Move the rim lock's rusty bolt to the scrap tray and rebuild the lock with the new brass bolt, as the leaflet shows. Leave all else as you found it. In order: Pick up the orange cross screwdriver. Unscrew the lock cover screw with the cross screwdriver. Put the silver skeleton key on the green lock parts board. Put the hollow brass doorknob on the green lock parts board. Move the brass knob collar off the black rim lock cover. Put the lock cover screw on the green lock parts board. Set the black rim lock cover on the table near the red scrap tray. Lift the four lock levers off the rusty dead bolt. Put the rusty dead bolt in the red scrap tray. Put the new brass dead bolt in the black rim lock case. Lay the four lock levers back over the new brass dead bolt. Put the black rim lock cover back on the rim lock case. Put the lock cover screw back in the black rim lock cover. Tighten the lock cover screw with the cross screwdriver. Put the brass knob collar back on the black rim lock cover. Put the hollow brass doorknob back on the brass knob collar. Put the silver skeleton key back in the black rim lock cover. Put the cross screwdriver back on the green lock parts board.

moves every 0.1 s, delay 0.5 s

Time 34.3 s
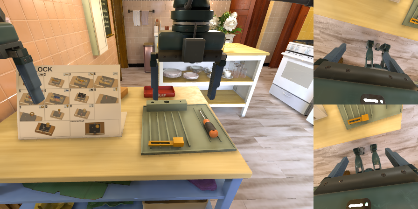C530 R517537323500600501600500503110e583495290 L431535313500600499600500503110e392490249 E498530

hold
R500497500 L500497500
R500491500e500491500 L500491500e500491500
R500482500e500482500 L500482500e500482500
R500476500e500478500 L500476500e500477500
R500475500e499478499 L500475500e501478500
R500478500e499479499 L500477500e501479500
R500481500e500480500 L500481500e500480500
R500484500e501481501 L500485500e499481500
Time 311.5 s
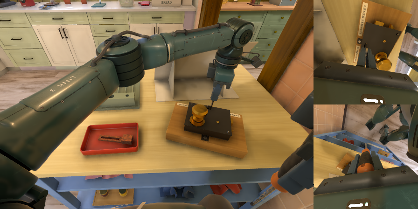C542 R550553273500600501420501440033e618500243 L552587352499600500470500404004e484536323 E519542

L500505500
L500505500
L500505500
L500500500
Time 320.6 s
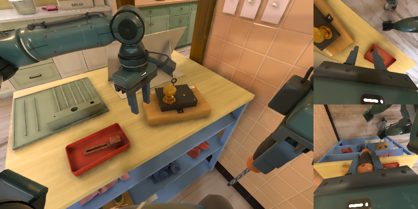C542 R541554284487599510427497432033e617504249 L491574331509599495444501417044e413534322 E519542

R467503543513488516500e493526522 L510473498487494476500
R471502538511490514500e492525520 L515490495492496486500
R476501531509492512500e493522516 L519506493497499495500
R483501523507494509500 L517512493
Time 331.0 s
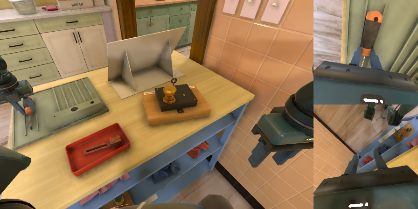C542 R561577291500600500400500491046e622513248 L367613364497600504583500556031e381543289 E519542

L500493500
L500484499
L501477498
L503473497
L507468493
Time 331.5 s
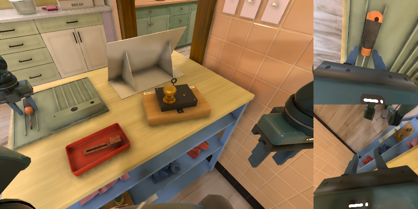C542 R561577291500600500400500491046e622513248 L367613364497600504583500556042e381543289 E519542

L510463489
L512461487
L512462487
L510468488
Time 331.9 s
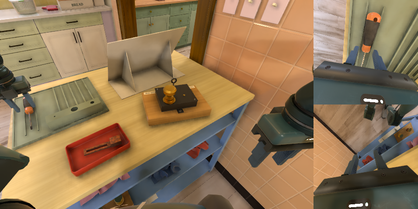C542 R561577291500600500400500491046e622513248 L368605363497600504583500556042e380541287 E519542

L508474490
L506481493
L504488496
L502494498
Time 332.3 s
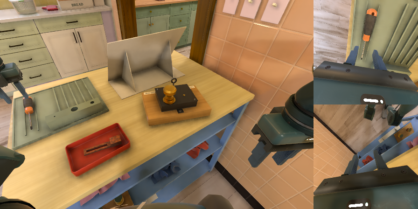C542 R561577291500600500400500491046e622513248 L372589358497600504583500556042e377538281 E519542

hold
hold
hold
hold
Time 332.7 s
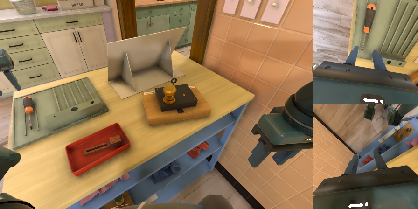C542 R561577291500600500400500491046e622513248 L375578355497600504583500556042e376537279 E519542

hold
hold
hold
hold
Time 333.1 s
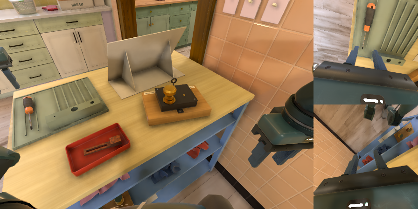C542 R561577290500600500400500491046e622513248 L376577354497600504583500556042e376537279 E519542

hold
hold
hold
hold
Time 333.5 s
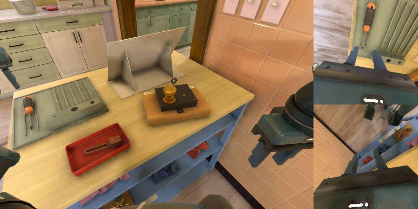C542 R561577290500600500400500491046e622513248 L376578354497600504583500556042e376537279 E519542

hold
hold
hold
hold
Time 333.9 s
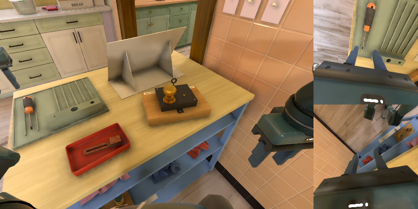C542 R561577290500600500400500491046e622513248 L376578354497600504583500556042e376537279 E519542

done
